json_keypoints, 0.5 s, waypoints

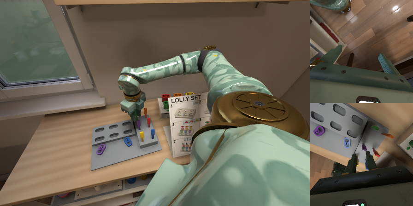R 408 -336 960, 0 0 -100, 3 -100 0, 28. L 323 430 798, 0 0 -100, 0 100 0, 110. Base. Head -54 43. Camera 103 -67 1414, 43 -60 -68, -81 -58 0
{"right": {"points": [408.0, -335.7, 1079.9, 407.1, -312.2, 959.8, 408.5, -359.8, 960.0]}, "left": {"points": [323.3, 430.0, 918.1, 323.1, 495.0, 798.1, 323.1, 365.0, 798.1]}, "base": [0.0, 0.0, 0.000], "head": [-0.946, 0.746]}

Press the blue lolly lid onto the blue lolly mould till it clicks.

{"right": {"points": [421.0, -266.8, 1009.3, 426.9, -243.2, 889.4, 415.2, -289.3, 889.2]}, "left": {"points": [323.3, 430.3, 918.5, 323.2, 495.3, 798.5, 323.3, 365.3, 798.5]}, "head": [-0.945, 0.746]}
